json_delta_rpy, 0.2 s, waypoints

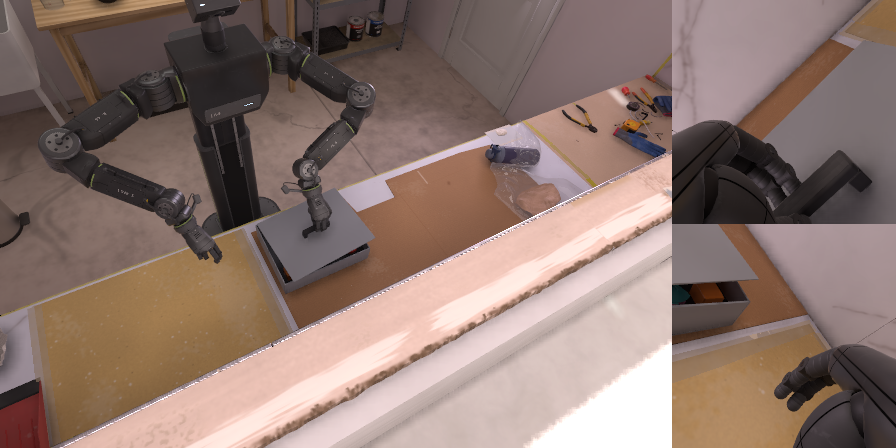R 492 -261 162, 0 0 -100, 94 35 0, 54, tips 12 6 105, 20 73 106, 6 72 106, -9 33 55, -18 33 50. L 546 86 133, 6 1 -100, -100 1 -6, 12, tips 14 -27 104, 20 -51 105, 5 -51 105, -9 -36 47, -18 -35 43. Base. Camera 1177 -312 1248, -45 34 -83, 52 85 7

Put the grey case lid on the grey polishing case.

{"right": {"position": {"x": -0.2, "y": 0.3, "z": 0.1}, "grip": 0.68, "thumb": {"thumb_x": 0.0, "thumb_y": -0.3, "thumb_z": 0.0}, "index": {"index_x": 0.0, "index_y": 0.2, "index_z": 0.0}, "middle": {"middle_x": 0.0, "middle_y": -0.1, "middle_z": 0.0}, "ring": {"ring_x": 0.0, "ring_y": 0.0, "ring_z": 0.2}, "little": {"little_x": 0.2, "little_y": 0.0, "little_z": 0.0}}, "left": {"position": {"x": -0.8, "y": -11.8, "z": -2.7}, "rotation": {"roll": 0.0, "pitch": -0.4, "yaw": 0.0}, "grip": 0.00, "thumb": {"thumb_x": 2.0, "thumb_y": -31.0, "thumb_z": -15.0}, "index": {"index_x": -3.3, "index_y": 16.6, "index_z": -7.1}, "middle": {"middle_x": -1.0, "middle_y": 14.0, "middle_z": -7.0}, "ring": {"ring_x": -0.3, "ring_y": 0.6, "ring_z": -0.6}, "little": {"little_x": 0.3, "little_y": 0.0, "little_z": 0.1}}, "base": {"forward": 0.0, "left": -0.1, "turn_left": 0.0}}
